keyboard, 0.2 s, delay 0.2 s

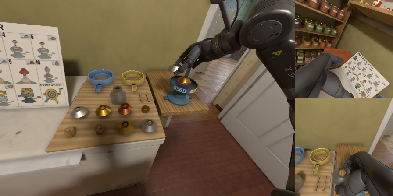R 126 141 359, -54 84 10, 16 -1 99, 35, tips 15 12 125, 15 81 126, 6 44 67, -10 42 59, -22 40 54. L -364 -94 -96, 6 46 89, 100 1 -8, 96, tips 15 12 123, 21 -106 124, 4 -106 125, -13 -107 122, -28 -104 102. Base. Head -20 24. Camera 330, 6 64 77, 100 -10 0

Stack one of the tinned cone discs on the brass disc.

R> d24 r5 w17 e4 x14
